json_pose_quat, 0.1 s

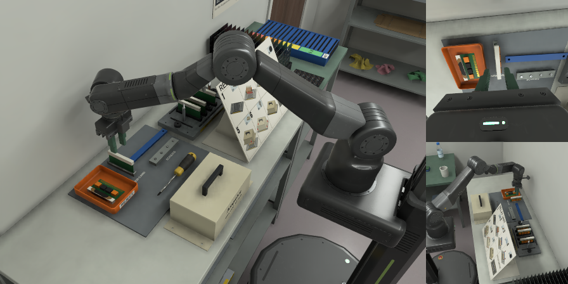R 723 284 117, -1 0 -100, 1 -100 0, 32. Base. Camera 74 901 934, 34 -66 -68, -87 -50 5
{"arm": {"position": [0.723, 0.284, 0.117], "rotation": [0.002, 1.000, 0.005, -0.004], "gripper": 0.032}, "base": [0.000, 0.000, 0.000]}

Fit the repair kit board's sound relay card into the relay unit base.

{"arm": {"position": [0.723, 0.284, 0.113], "rotation": [0.002, 1.000, 0.006, -0.004]}}
